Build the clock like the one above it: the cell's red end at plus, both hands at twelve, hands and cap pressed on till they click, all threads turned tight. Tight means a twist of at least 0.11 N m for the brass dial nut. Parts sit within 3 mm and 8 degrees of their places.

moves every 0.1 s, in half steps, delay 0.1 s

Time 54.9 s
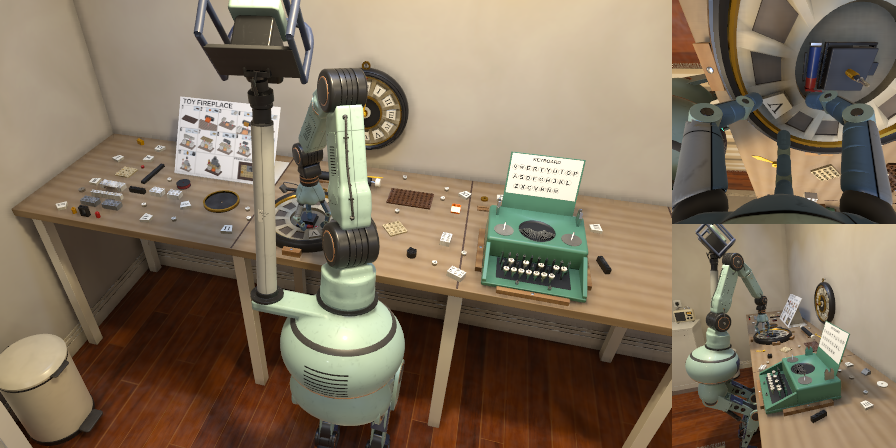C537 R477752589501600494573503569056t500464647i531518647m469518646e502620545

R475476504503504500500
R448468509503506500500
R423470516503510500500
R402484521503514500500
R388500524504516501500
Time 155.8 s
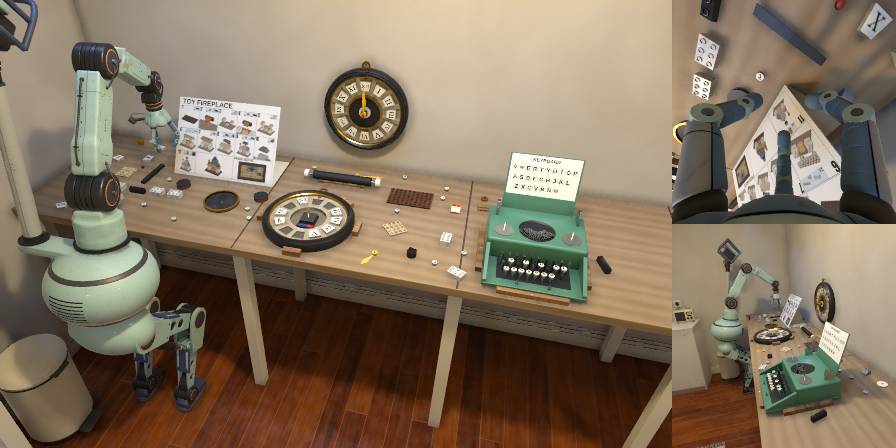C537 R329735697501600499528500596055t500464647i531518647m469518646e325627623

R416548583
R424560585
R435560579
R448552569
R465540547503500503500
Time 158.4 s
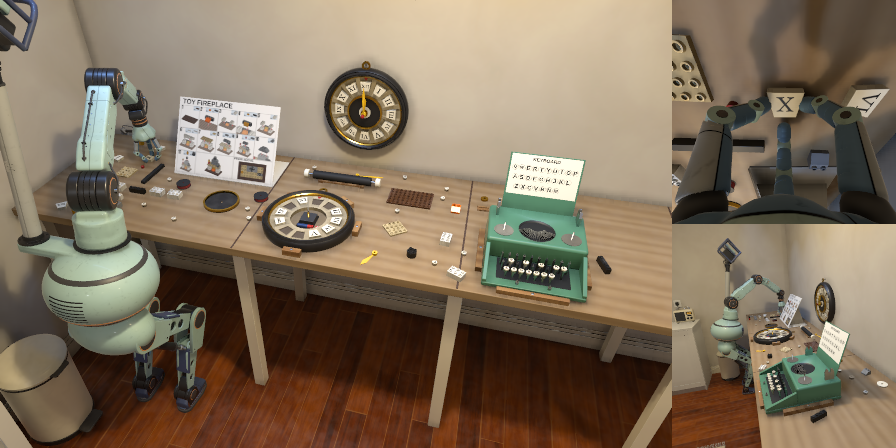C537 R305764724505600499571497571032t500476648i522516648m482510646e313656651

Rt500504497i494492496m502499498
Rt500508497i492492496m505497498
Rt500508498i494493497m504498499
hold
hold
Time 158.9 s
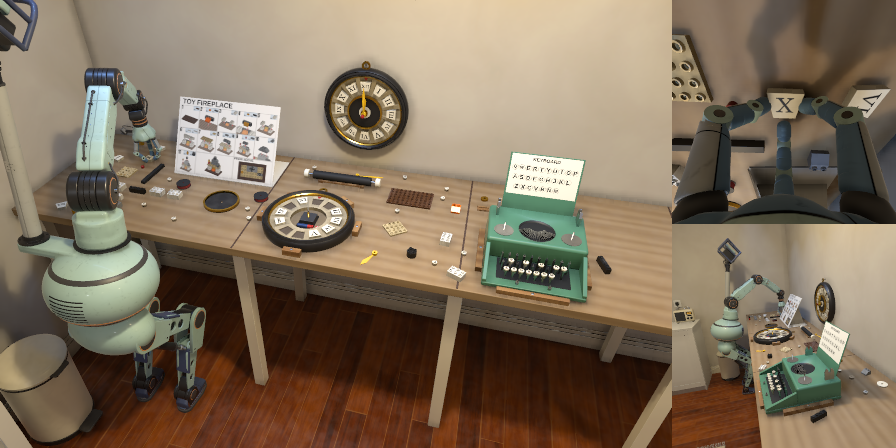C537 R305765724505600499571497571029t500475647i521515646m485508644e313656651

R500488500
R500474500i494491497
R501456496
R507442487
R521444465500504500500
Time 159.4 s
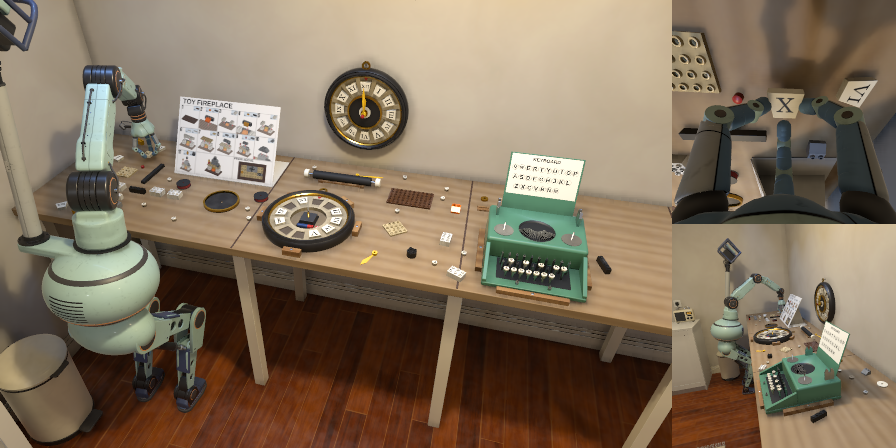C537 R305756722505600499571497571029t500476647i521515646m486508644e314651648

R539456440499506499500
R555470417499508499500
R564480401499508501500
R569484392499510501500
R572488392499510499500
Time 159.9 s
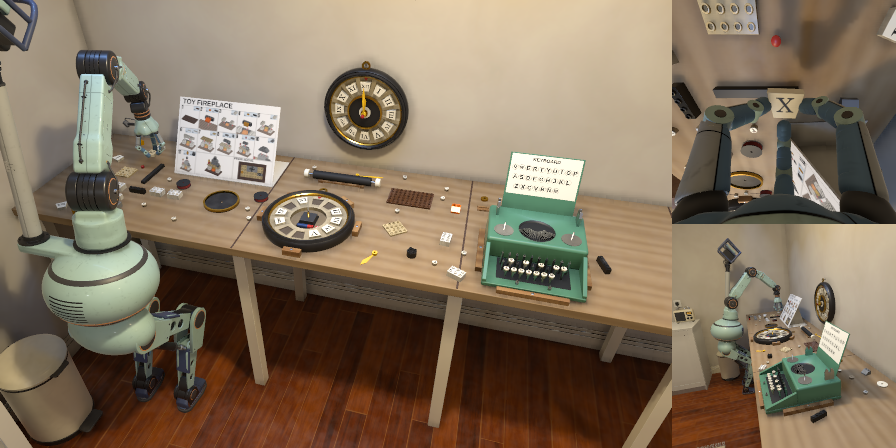C537 R320748700505600499576497565029t500476647i521515646m486508644e321633631

R574494397499510499500
R578500398499508499500i495490497
R584502400497508500500
R587504403497510500500
R590504409499510499500
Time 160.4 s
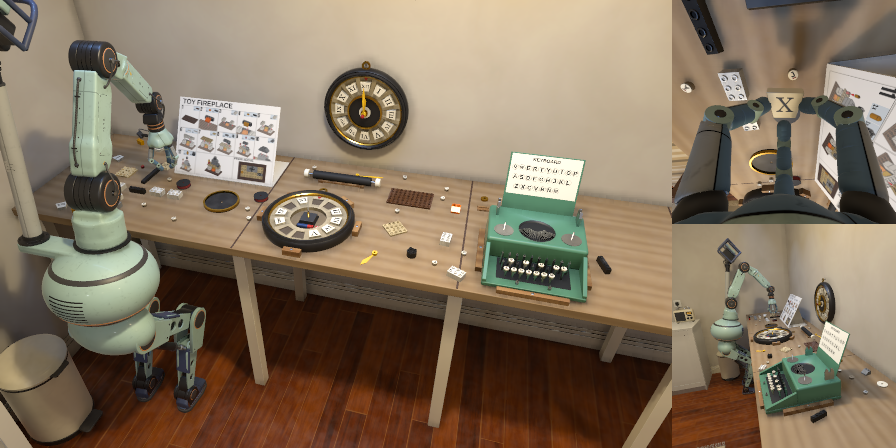C537 R342748672504600498581498558029t500475647i522514646m486508644e328622614

R596504411499510499500
R600504415499510499500
R604504422499512499500
R609504429499510499500
R613504433499510499500
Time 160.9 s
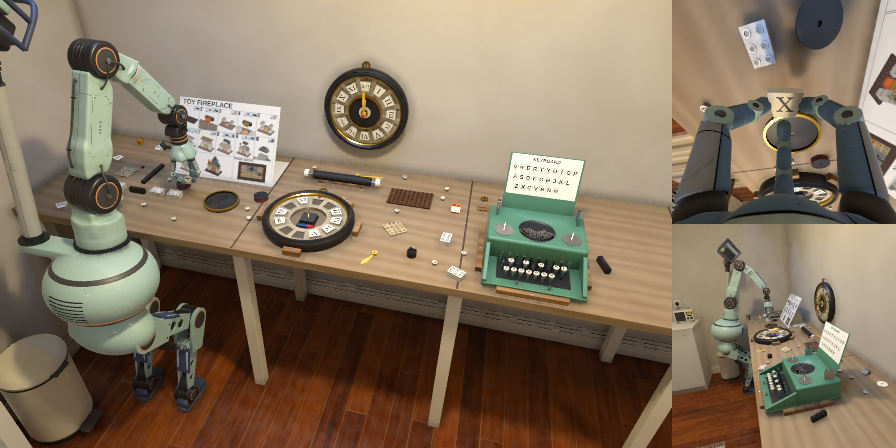C537 R366748652504600498586498551029t500475647i522514646m486508644e332620606

R616504439499510499500
R621504446497510497500
R623506453497510497500
R624506460500510497500
R629504464500510497500
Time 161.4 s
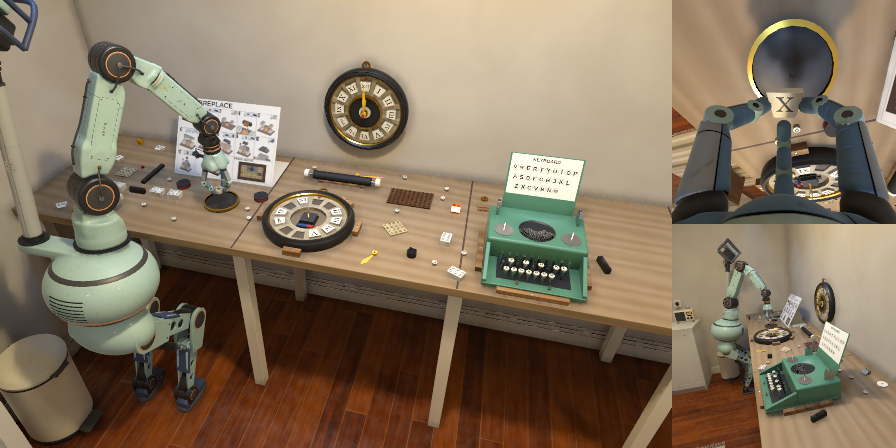C537 R397750637503600497591498542029t500475647i522514646m486508644e343622606

R629504467499510499500
R632504472499510499500
R631504476500508497500
R629504478500508497500
R628504479499510499500
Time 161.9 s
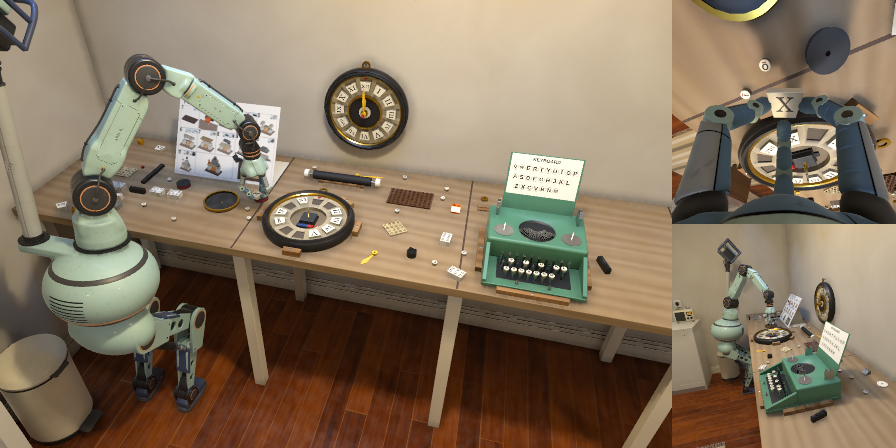C537 R431750629503600497594498534029t500475647i522514646m486508644e363632607

R615508484499508499500
R596512488500506497500
R562516492500504497500
R532520497
R511518500
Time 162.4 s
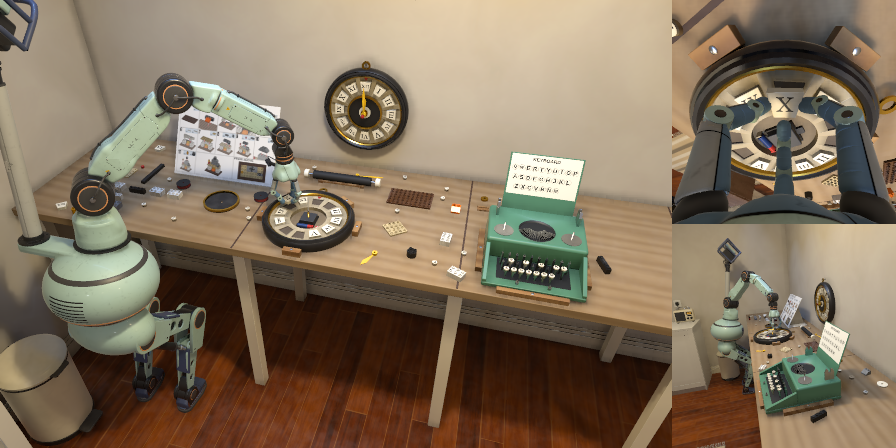C537 R456754626503600496596498528029t500475647i522514646m486508644e381646607

R504514501
hold
hold
hold
hold
hold
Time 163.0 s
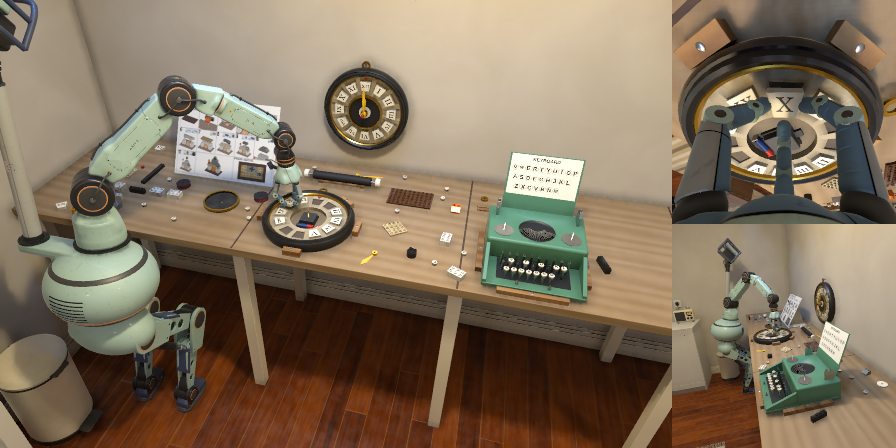C537 R457756626504600496596497528029t500475647i522514646m486508644e383648607

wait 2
R500506500504504504500i495492498m499500501
R500510500510506509500t500506498i496492498m499501501
R501512499513504512500i496493498m498501501
R501512499512504511500
R500510500t500505498
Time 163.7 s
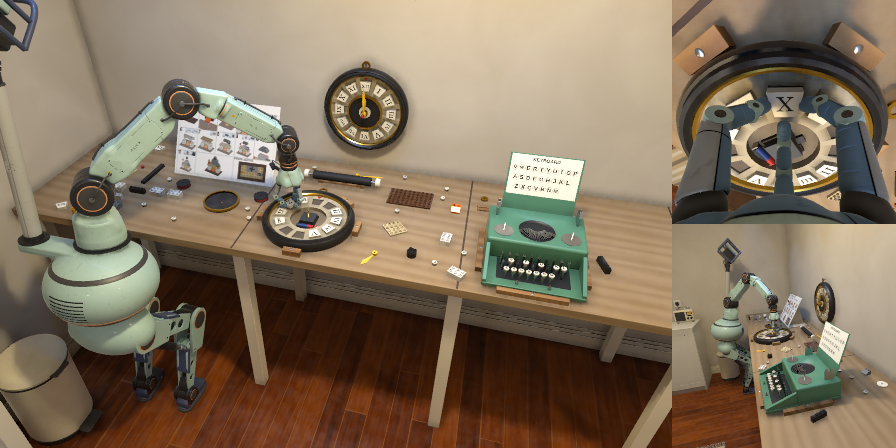C537 R457758626496600504597502525030t500475647i523514647m484509645e386651605

R500508500503502503500
R501506499i496494498
R504502496500500500500
R504502496499500499500
R503502497497500497500t500504499i497495499
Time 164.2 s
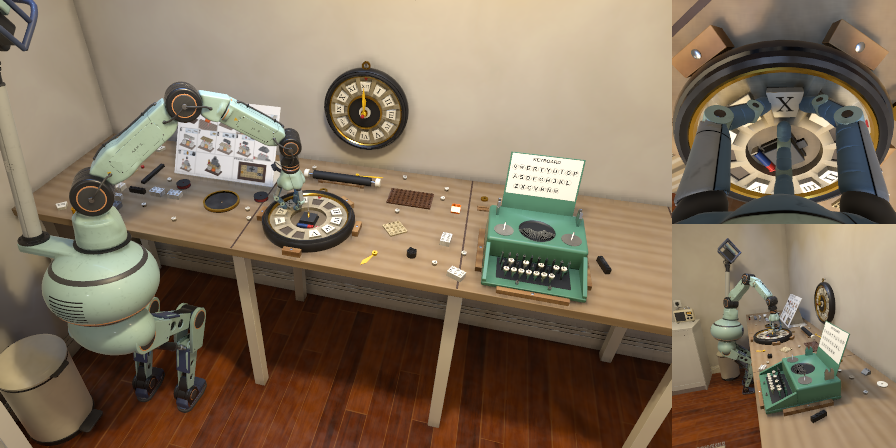C537 R457759625495600505597503524031t500475647i523514647m484509645e387652605

Rt500501500i499498500
Rt500499500i501501500m499501500
Rt500497500i503502500m497502500
Rt500495500i504502500m495503500
R500502500t500493500i505502500m492505501
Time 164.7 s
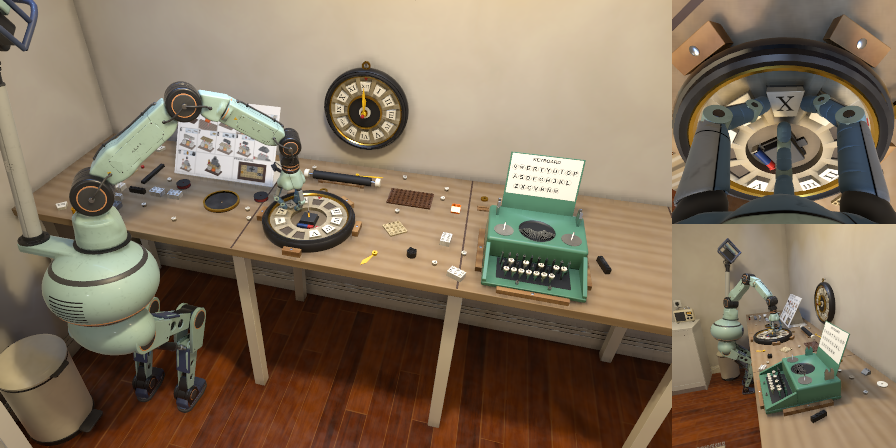C537 R457759625496600504597502524034t500474647i525516647m482510645e387652605

Rt500493500i505501499m492504501
Rm494503501
R500500500t500497500
R500492500i498499500m498501501
R500484500t500493500i502501500m495503500
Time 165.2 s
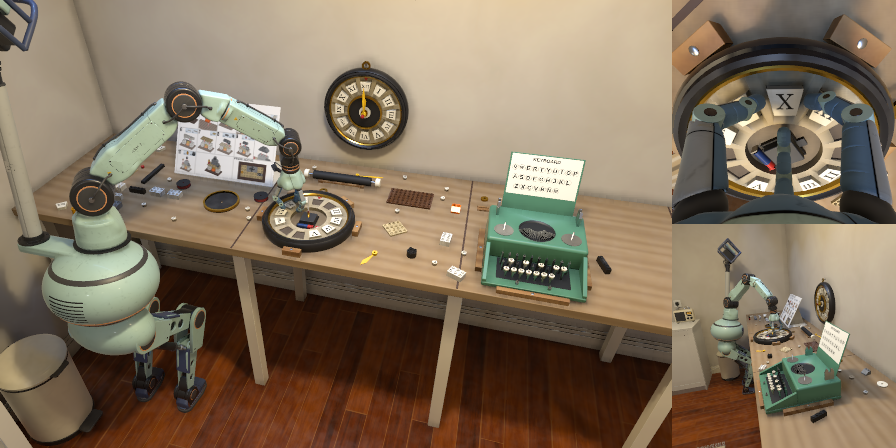C537 R457759625496600504597503524048t500467646i530517646m474515646e387652605

R500474500t500494500m495503500
R500468500t500498500m496503500
R500472500
R500482500t500502500
hold
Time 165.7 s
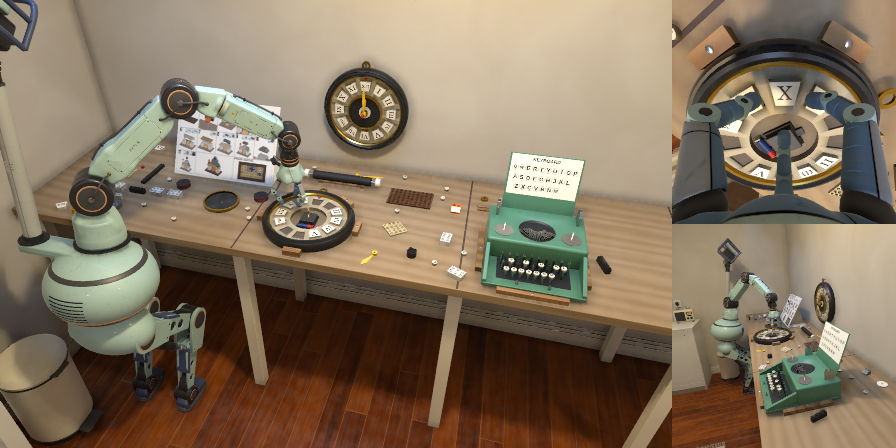C537 R457753625497600504597502524056t500463646i531518646m469518646e385649604

hold
hold
R483498506500492500500
R461496516499482499500
R433494528500470497500
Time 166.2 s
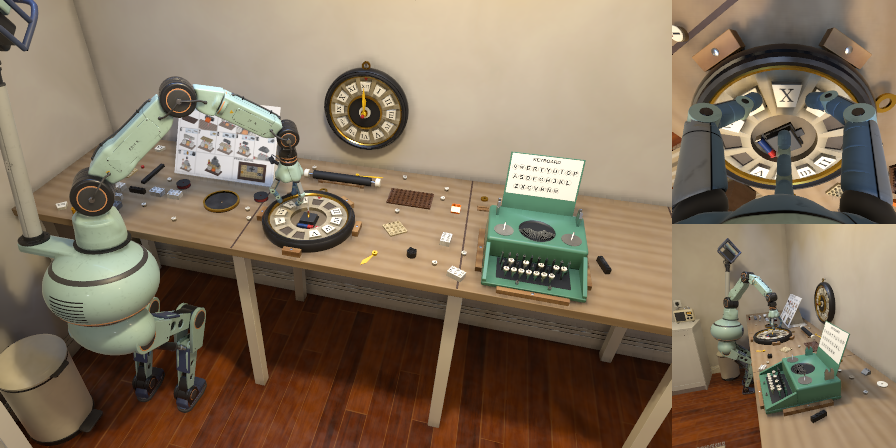C537 R454752627497600504595502530056t500464646i531518646m469518646e382646605

R408492538500458497500
R391490544500450500500
R384488549500446500500
R382488549500446500500
R384490549499446499500
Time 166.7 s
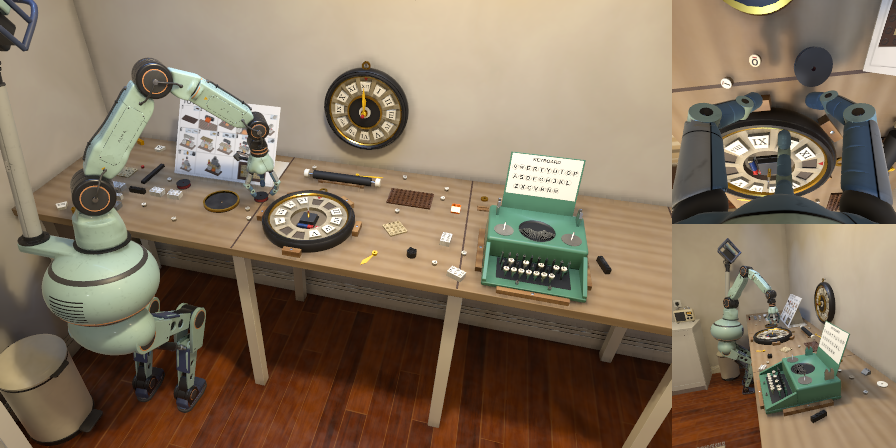C537 R425749638497600503572500569056t500464646i532518646m469518646e364633609

R386490550500446500500
R383490553500446500500
R386490553500446500500
R385490554499446501500
R388488557499446501500
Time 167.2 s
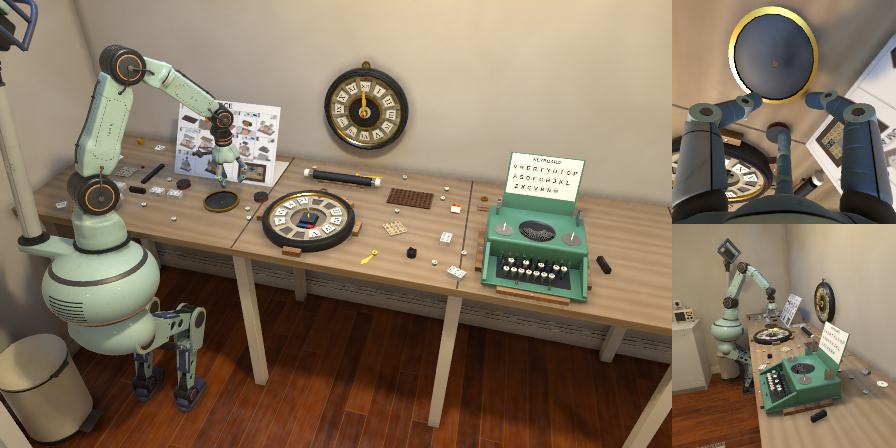C537 R394746652498600501529500596056t500464646i532518646m469518646e346625610

R386488558501444501500
R388490560501444501500
R389490561499446501500
R389490564499446501500
R392488567500446503500
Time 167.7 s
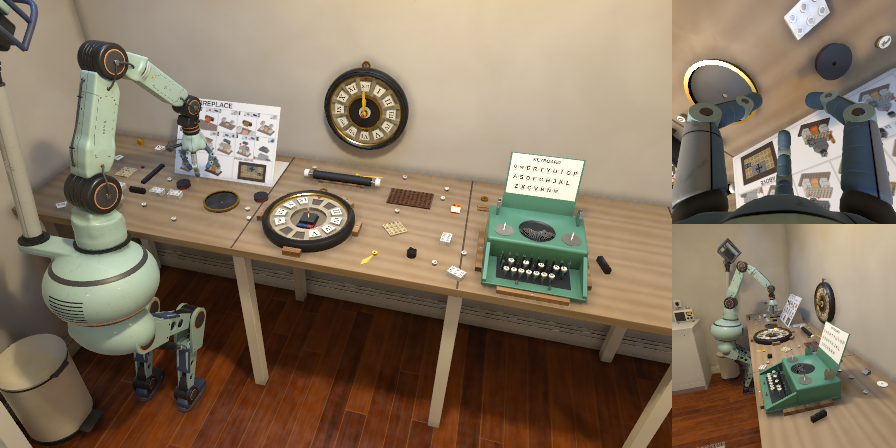C537 R364743667498600499478501597056t500464646i532518646m469518646e334622611

R394488568500444503500
R395490569500444503500
R394492574500444503500
R400498573500446503500
R404506577500446503500
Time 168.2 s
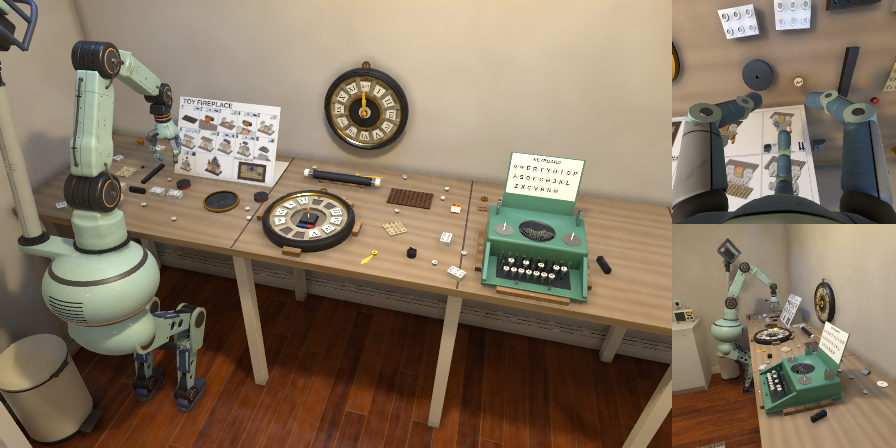C537 R338741684498600497435501576056t500464646i532518646m469518646e328624617

R407516583500446503500
R419522591503446503500
R430526599503448503500
R443526608500450503500
R454526612500454503500
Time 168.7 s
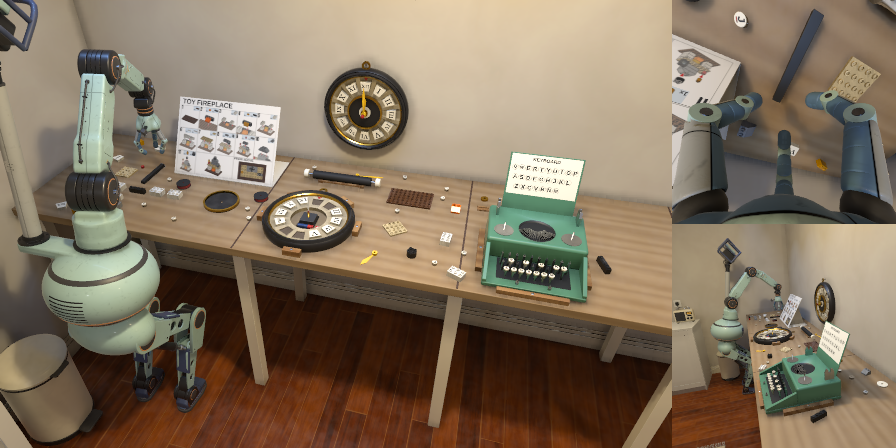C537 R315746708498600496406500535056t500464646i532518646m469518646e321636634

R461524616501454501500
R469522616503456503500
R479522606503464503500
R489520588501472501500
R498516558501484501500
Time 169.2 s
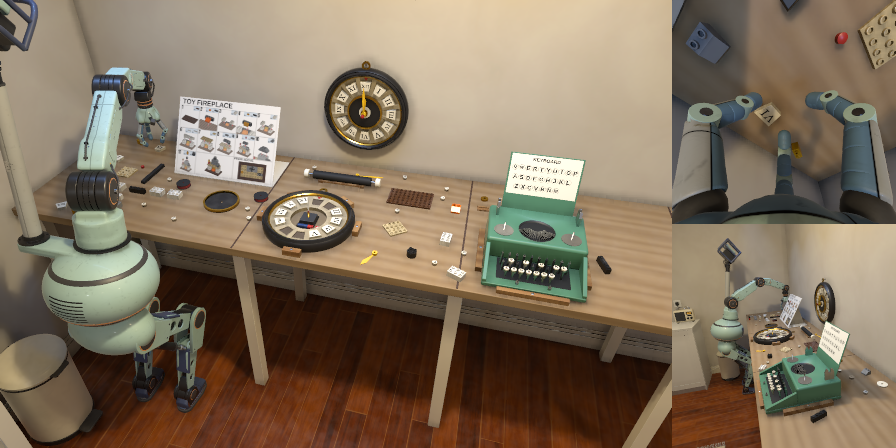C537 R306752738498600495400498497056t500464646i532518646m469518646e315663656

R501512528501494501500
R505506510
R503504503
hold
hold
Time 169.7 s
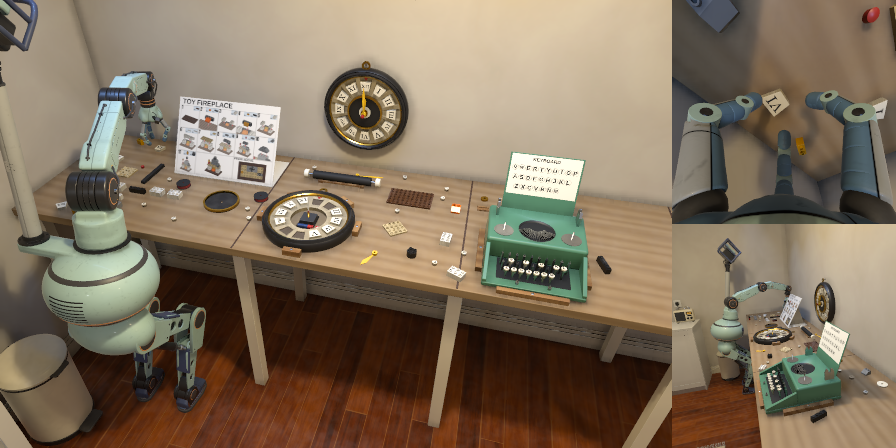C537 R306754743497600495400497492056t500464646i532518646m469518646e314676661

hold
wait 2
R500508503t500502500i498499500m502498500
R502518504501498499500t500505499i493497499m506496499
R503532506t500501500i498499500m501499500
R502538507500498500500t500505499i494497499m506497499
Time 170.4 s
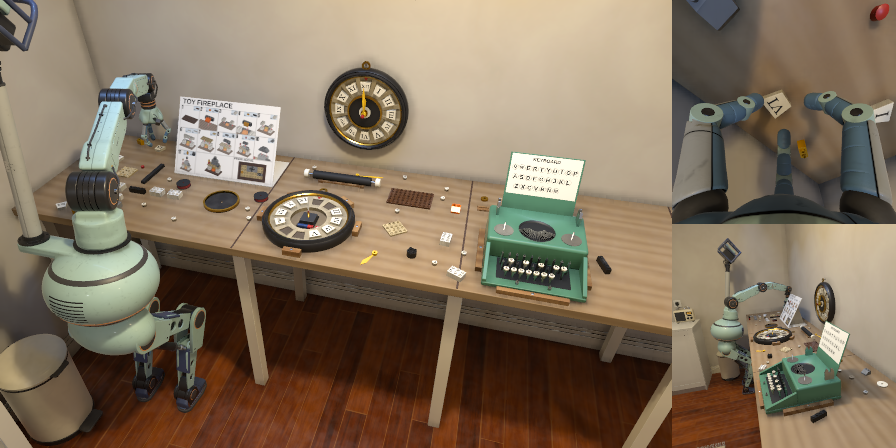C537 R306757744498600496400498491049t500467646i528516646m472516646e314677661

R502538504t500499501i502501501m498501501
R501528501t500502501i499500501m501500501
R500520497t500502500i497498500m503498500
R497510494t500501500i500500501m500499500
R497504494t500501500i500499500
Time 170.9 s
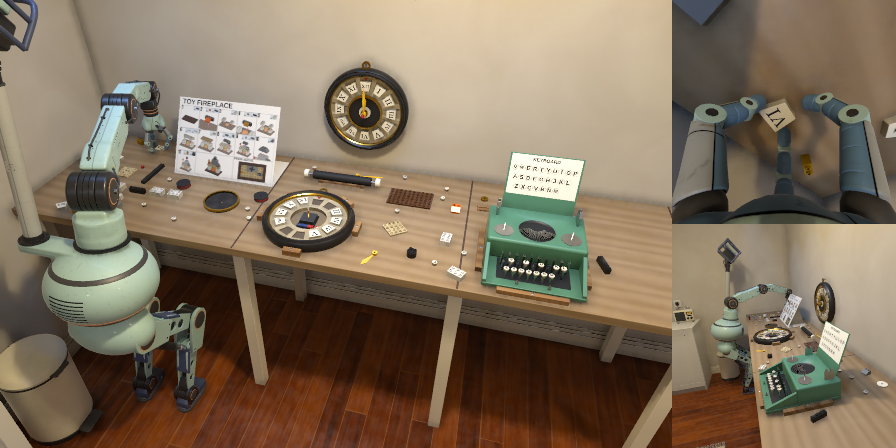C537 R306765744498600495400497490044t500469646i526515646m474515646e314682663

R497502497i501501500m498501500
R499500499m499501500
hold
hold
Rt500506500i495497500m505497500
Rt500512500i490494500m510494500
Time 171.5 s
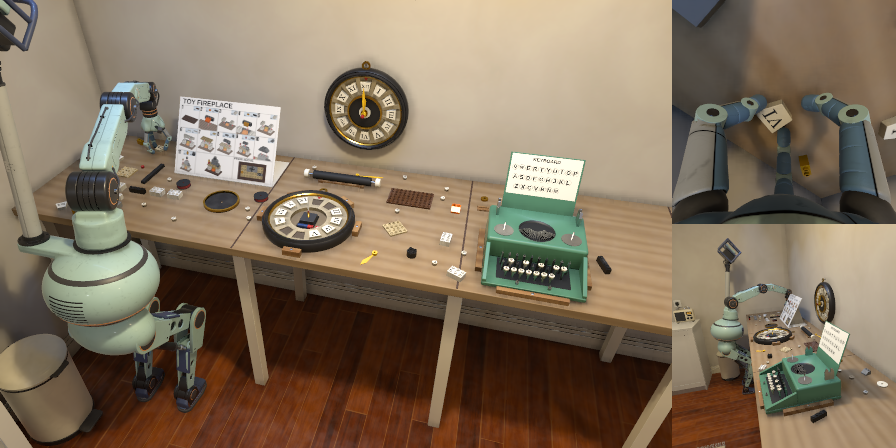C537 R306765744498600495400497490045t500469647i527516646m473515646e314681662

Rt500512500i490494500
Rt500501500m501499500
Rt500503497i499499498m504495497
Rt500505496i498499497m507492495
Rt500506497m507493496
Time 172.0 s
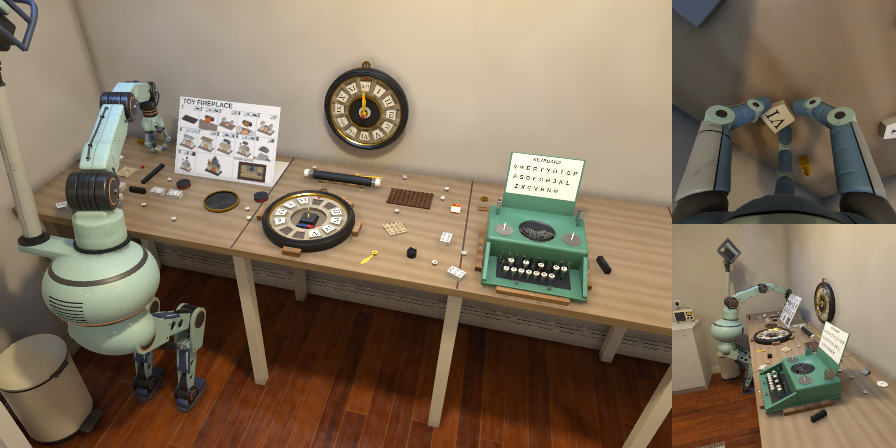C537 R306765744498600496400497490033t500474647i517510646m477516647e314680662

Rt500509498i497498499m508492497
hold
Rt500508498
hold
R500498500
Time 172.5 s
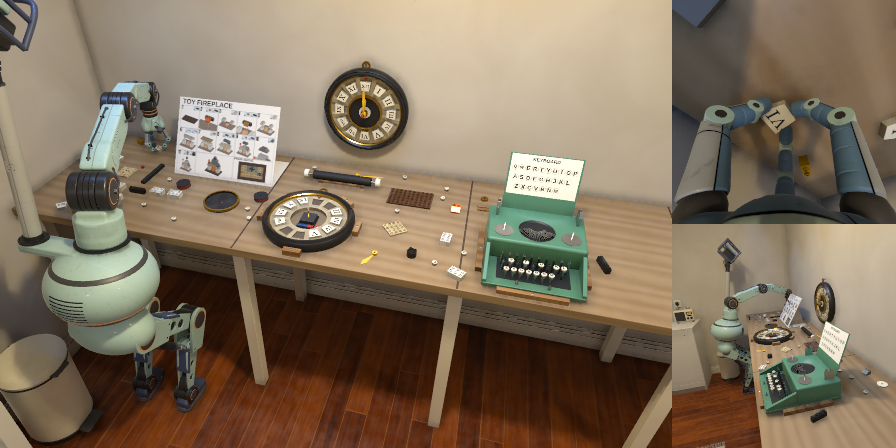C537 R306765744498600495400497490029t500476647i514508644m478516647e314681662

R500490500m507490497
R499476499
R498456496
R501442487500502500500
R503448462500510500500
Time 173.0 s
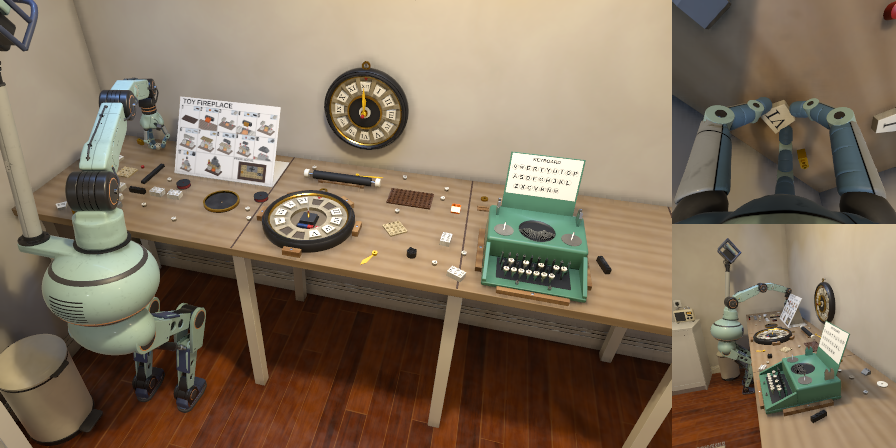C537 R306760743498600496400497490029t500476647i514508644m478516647e314678662

R507466433500518497500
R515480405500530497500
R524492383500540497500
R532500374499544499500m506489497
R536502375499546499500
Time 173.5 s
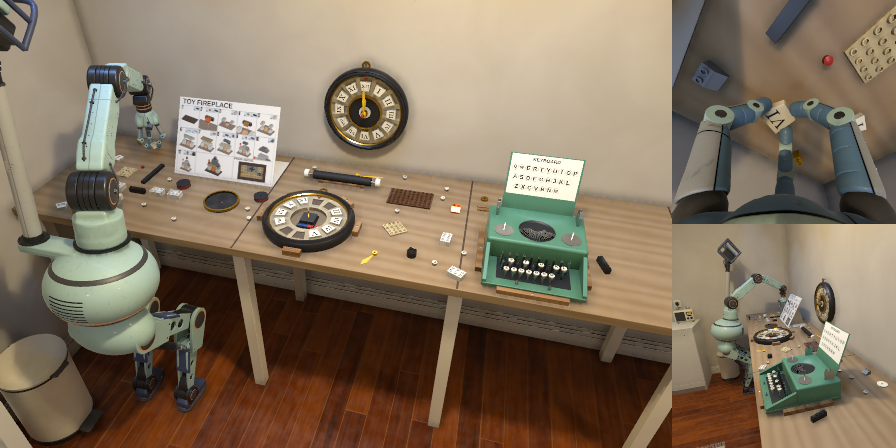C537 R309751723499600497401499512029t500476647i514508644m478516647e317650648

R545502375499548499500
R555500379499548499500
R565500388499548499500
R577502396499550499500
R585502405499550499500
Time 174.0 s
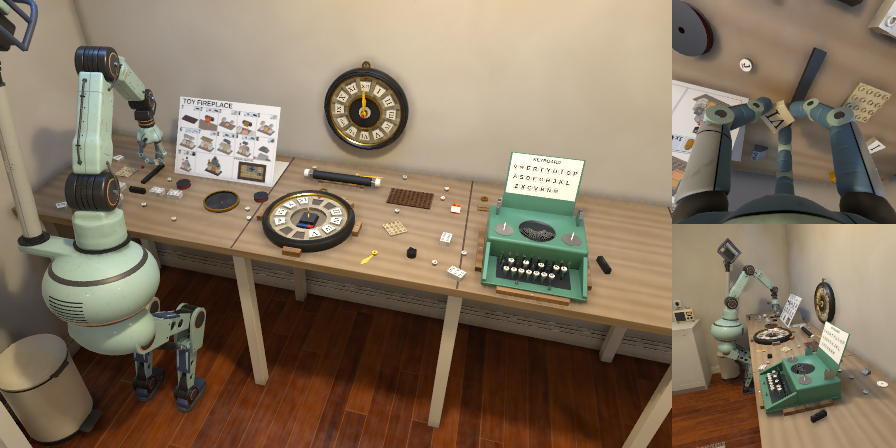C537 R324751688499600499418500557029t500476647i514508644m477515648e325628624

R593500409499550499500
R597500413499552499500
R600500412499552499500
R600502415500550497500
R602500419500550497500
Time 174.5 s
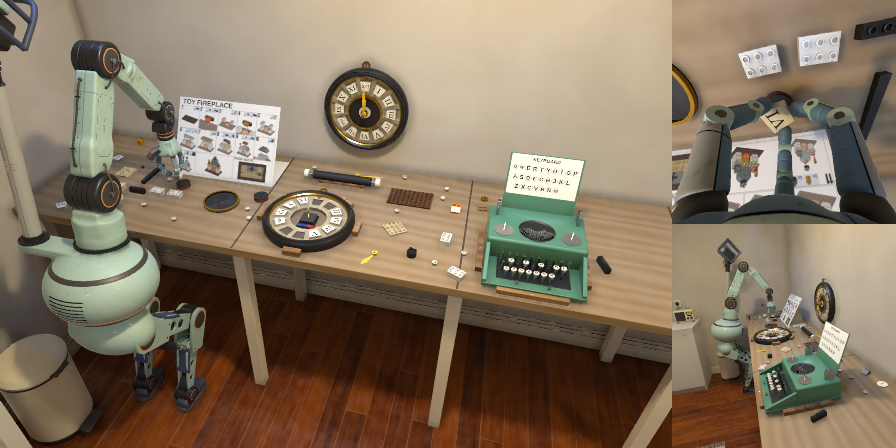C537 R347751666499600499450500586029t500476647i514508644m477515648e330622613

R604500419499550499500
R604500422501550499500
R607502422500552497500
R607500422499550499500
R607500425500550500500
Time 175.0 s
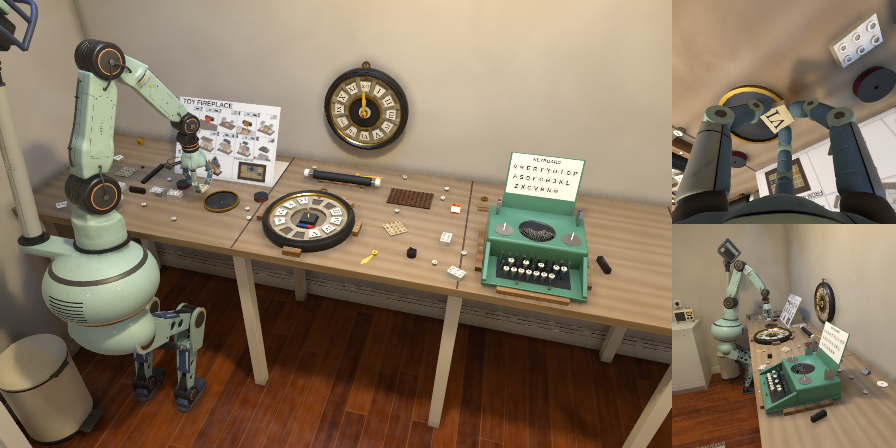C537 R375751645500600501495499600029t500476647i514508644m477515648e337620606

R609500426501550499500
R610502428500550497500
R612502429499550499500
R615500429500550500500m508490496
R615500429500550500500
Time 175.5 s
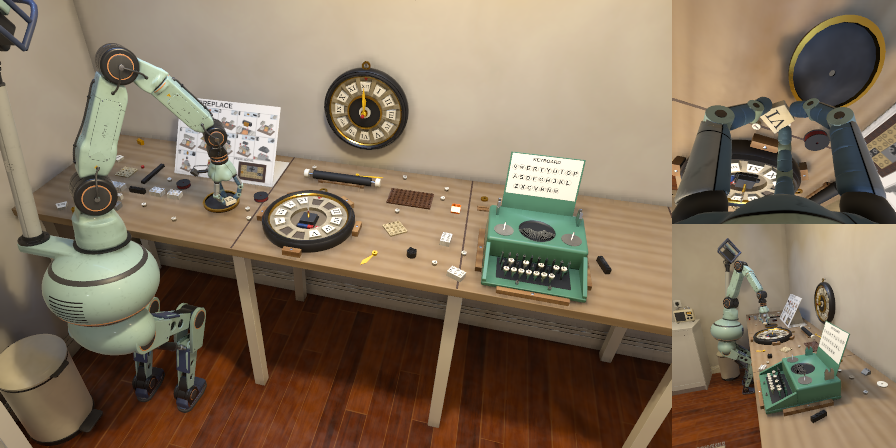C537 R403751625500600502541498591029t500476647i514508644m477515648e350623603

R612502432501548499500
R612502432501550499500
R613500433501550501500
R613500433501548501500
R612502435501548499500
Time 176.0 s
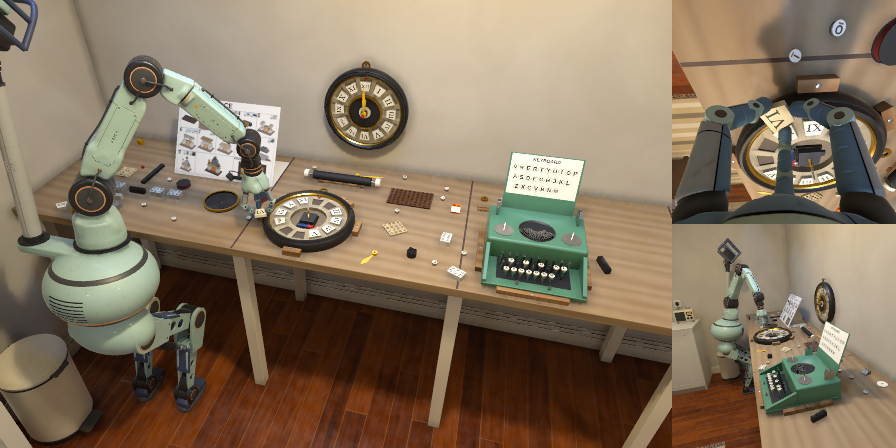C537 R434751607500600504578497562029t500476647i514508644m477515647e368631598

R611500436501548499500
R601504441501544499500
R583510451500536500500
R553518470500524500500
R528524485501512499500
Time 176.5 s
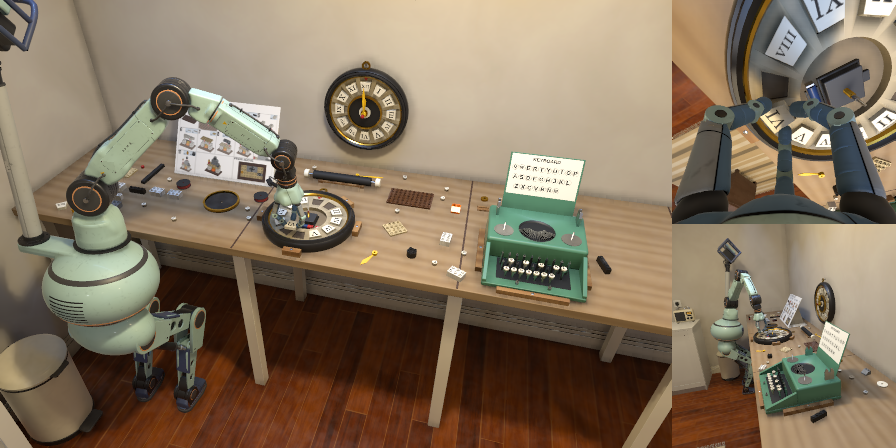C537 R463753590501600504597498524029t500476647i514508644m477515647e388646589

R510522495
R501514499
R499506501
hold
R500500500
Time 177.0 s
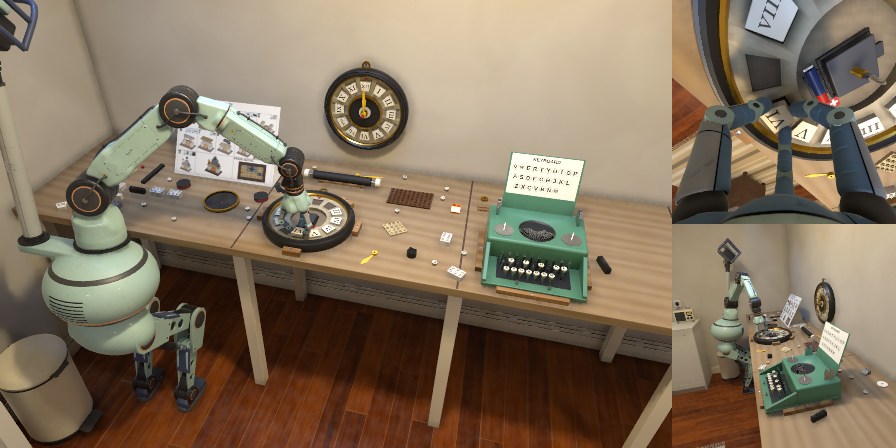C537 R465757589502600505598497520029t500476647i514508644m477515647e390648588

hold
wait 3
R501504501493498502500t500506498i501500500
R503506503486496503500t500505498i501501500m507491496
R502508504485496505500i502501501
R500506503485496505500m506492497
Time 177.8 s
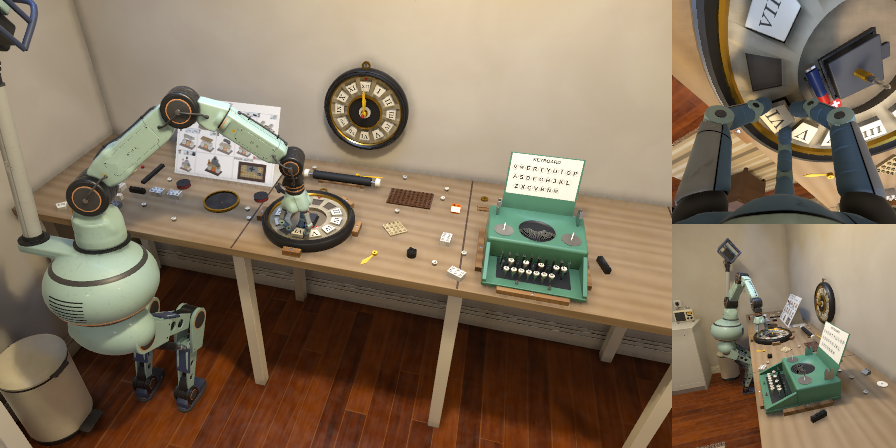C537 R465758589501600500597499522030t500475647i514508644m477515647e391649589

R500508500
R501508501
R500506503
R500502506
R500502506m505493498
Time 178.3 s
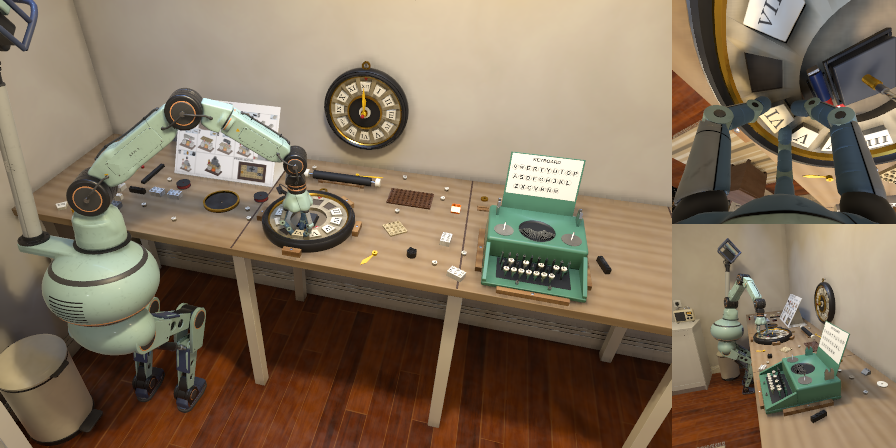C537 R465759589499600493597503524031t500474647i516509645m477515647e392651592

R502502504503500500500t500504499m504495498
Rt500501500m501498500
R500502500501500499500t500499500i501501500m499500500
R500502500t500497500i503502500m497501500
Rt500494500i505503500m496502499
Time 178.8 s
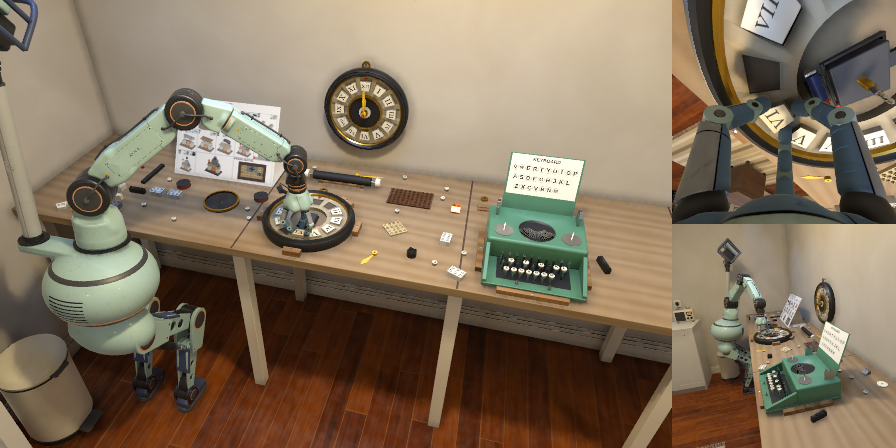C537 R465759590499600494597502524032t500474647i516509645m476516648e392651592

Rt500493500i509505501m495502499
Rm496501499
Rt500495500i506504502m499499500
R500500500i505503501m501498500
R500492500
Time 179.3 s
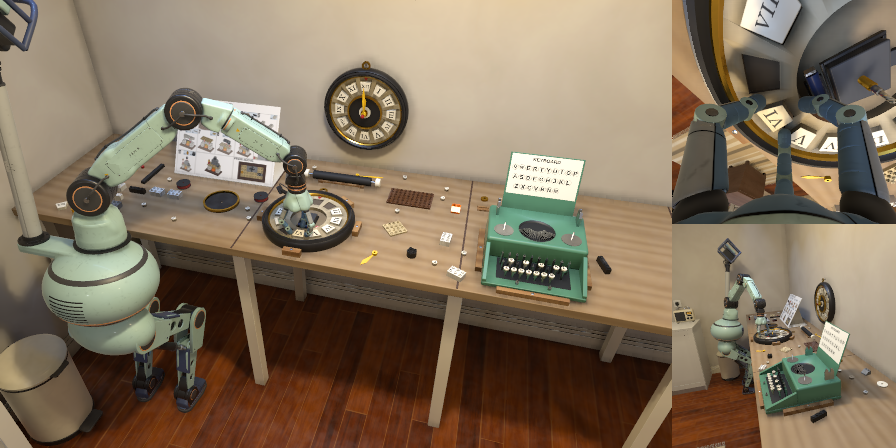C537 R465759590499600494597502524046t500468647i524514646m471517646e392651592

R500484500t500494500i506503500m497502500
R500474500t500497500
R500468500t500499500
R500472500
R500482500
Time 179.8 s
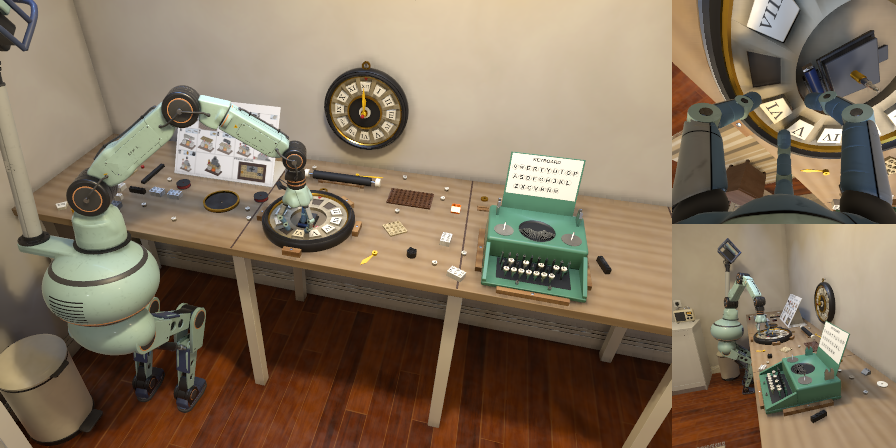C537 R465753590499600495597502524056t500463647i531518646m469518647e390648591

hold
hold
hold
R485500508500496500500
R464500516500492500500
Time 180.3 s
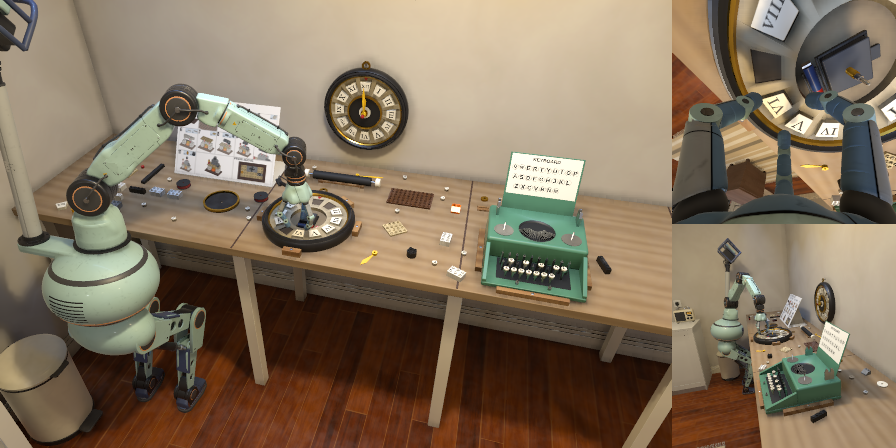C537 R465752590499600494597502524056t500464647i531518646m469518647e389647592

R433500531501484501500
R410500542501478501500
R396500548500476503500
R389500550500474503500
R386500553502474504500
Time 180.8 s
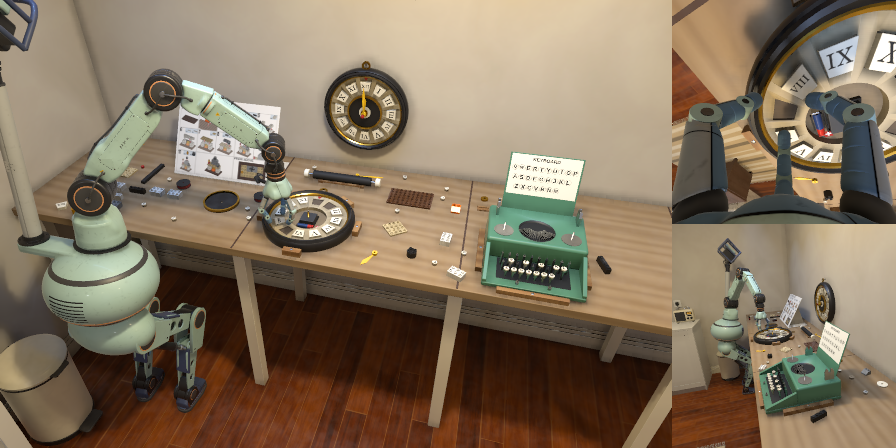C537 R443752600499600495591503541056t500464647i531518646m469518647e373635598

R387500551502474504500
R386500553502474504500
R387500551503474503500
R386500553503474503500
R389500553502474504500
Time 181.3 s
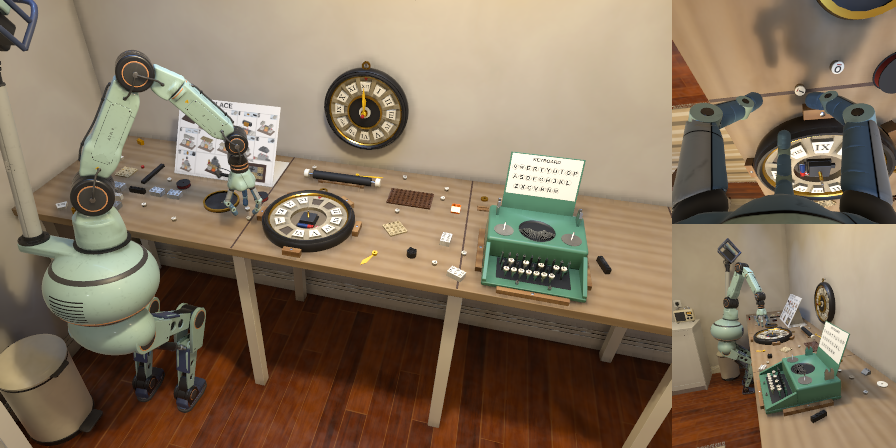C537 R415752613499600496580503561056t500464647i531518646m469518647e358626601

R390500554502474504500
R389500558502472504500
R395500566503472503500
R400500576503472503500
R406500582503474503500
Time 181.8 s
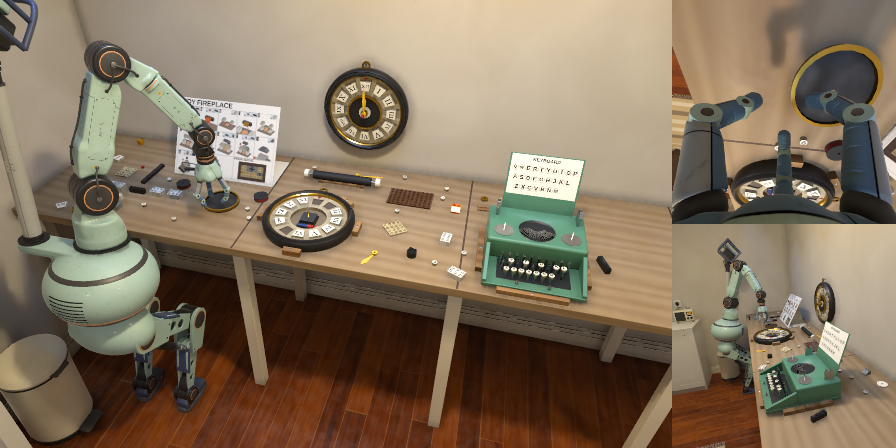C537 R385752628498600496562504579056t500464647i531518646m469518647e341620603

R406500582503476506500
R400500576503476506500
R395500569503476503500
R388500563503476503500
R386500553503476503500
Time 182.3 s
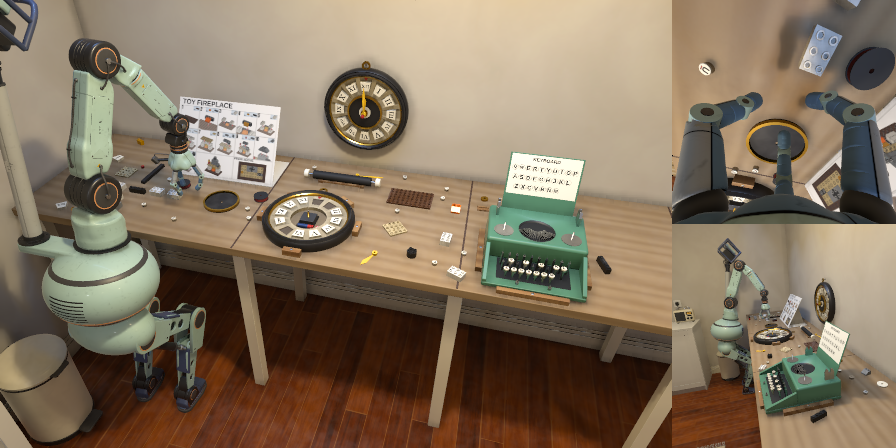C537 R358752647498600497541503591056t500464647i531518646m469518647e332619605

R384500543503476503500
R378500535503476503500
R375500526503474506500
R376500522503474506500
R376500525503474503500
